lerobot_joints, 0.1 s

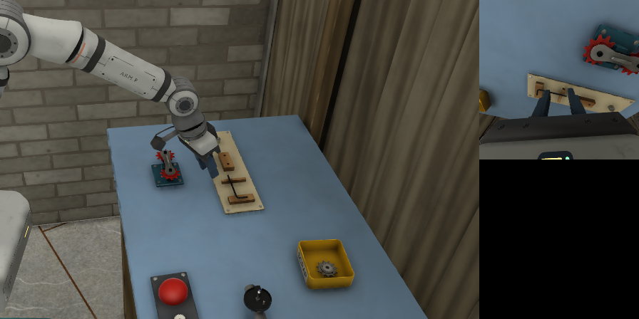R joints -16 18 105 -2 36 -15, 610 154 77, 35 8 -94, -52 85 -12, 34. Torso joints 358. Camera 529 -864 910, 12 78 -61, 99 -6 11
{"j1.pos": -16.1, "j2.pos": 18.4, "j3.pos": 104.7, "j4.pos": -1.9, "j5.pos": 36.3, "j6.pos": -15.1, "grip.pos": 31, "t1.pos": 358.2}

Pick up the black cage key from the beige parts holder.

{"j1.pos": -15.3, "j2.pos": 18.9, "j3.pos": 105.2, "j4.pos": -2.1, "j5.pos": 31.1, "j6.pos": -43.9, "grip.pos": 31, "t1.pos": 358.2}
